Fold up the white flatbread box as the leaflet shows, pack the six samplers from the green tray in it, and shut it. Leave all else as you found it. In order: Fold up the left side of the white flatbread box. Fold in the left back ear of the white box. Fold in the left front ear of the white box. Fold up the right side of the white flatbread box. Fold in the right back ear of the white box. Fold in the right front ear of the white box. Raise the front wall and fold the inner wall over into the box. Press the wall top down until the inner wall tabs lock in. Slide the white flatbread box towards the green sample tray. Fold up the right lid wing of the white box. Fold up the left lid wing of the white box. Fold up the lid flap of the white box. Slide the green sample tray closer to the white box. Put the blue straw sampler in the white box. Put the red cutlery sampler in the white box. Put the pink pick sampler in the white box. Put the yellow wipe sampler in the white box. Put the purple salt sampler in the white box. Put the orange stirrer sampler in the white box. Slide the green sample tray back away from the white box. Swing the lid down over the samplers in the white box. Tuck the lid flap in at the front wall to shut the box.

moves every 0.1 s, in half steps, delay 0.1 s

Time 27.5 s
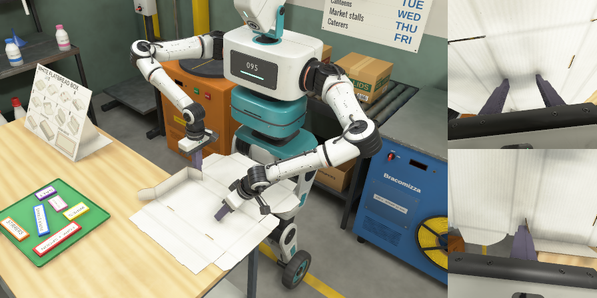C536 R473738528500600501431500427000e427638577 L498741482463586534432500426066e590648455

R457494461
R448498472e495496510
R450500486e494492514
R459502496e494494514
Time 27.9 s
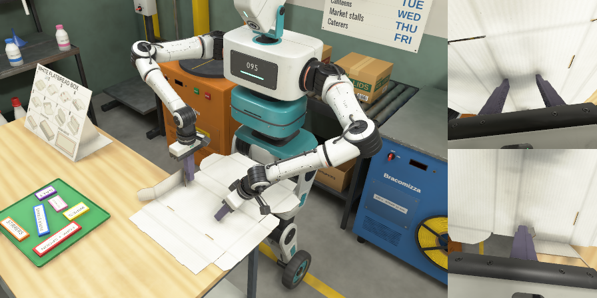C536 R464736520500600500431500427000e426638577 L498741482462586534432500426066e590648455

R477502499e495498510
R490502495e500502500
R492502470
R487498447
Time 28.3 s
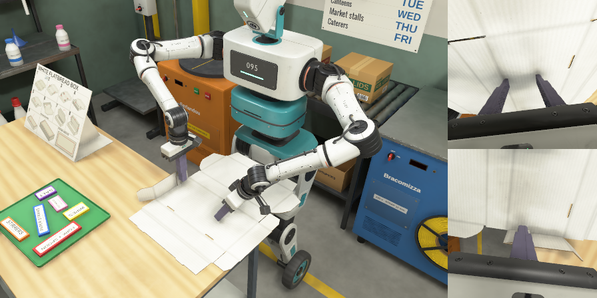C536 R460736519500600500431500427000e426638577 L498741482462586534433500426066e590648455

R482478447
R472456460
R457444479
R442446498
